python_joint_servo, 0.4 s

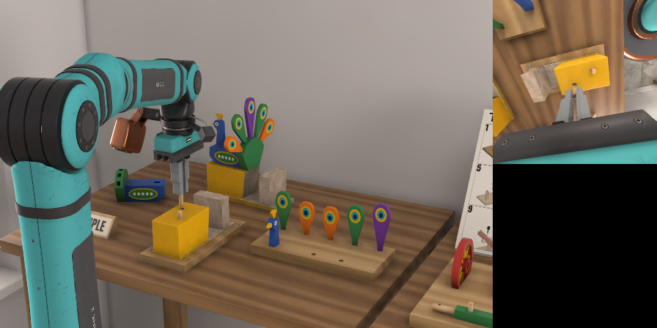R joints -6 -6 109 0 77 -73, 583 58 135, 0 0 -100, -98 18 0, 7. Base. Camera -848 -605 745, 89 32 -34, 34 -94 -1
arm.servo_j([-0.109, -0.112, 1.903, 0.003, 1.352, -1.278])
arm.gripper.move(0.007)
base.move(0.000, 0.000, 0.000)

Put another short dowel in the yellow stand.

arm.servo_j([-0.107, -0.111, 1.903, 0.000, 1.351, -1.278])
arm.gripper.move(0.000)
